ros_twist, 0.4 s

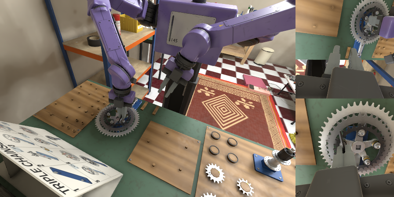R 507 -146 91, 7 1 -100, 22 -98 1, 4. L 422 -3 224, 16 -31 -94, 4 -95 32, 22. Base. Camera 840 99 546, -70 -28 -65, -43 90 8

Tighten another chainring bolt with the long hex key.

right_twist: {linear: {x: 0.000, y: -0.012, z: 0.000}, angular: {x: -0.01, y: 0.00, z: -0.29}}
right_gripper: {position: 0.000}
left_twist: {linear: {x: 0.000, y: 0.000, z: 0.000}, angular: {x: 0.00, y: 0.00, z: 0.00}}
left_gripper: {position: 0.022}
cmd_vel: {linear: {x: 0.000, y: 0.000}, angular: {z: 0.000}}
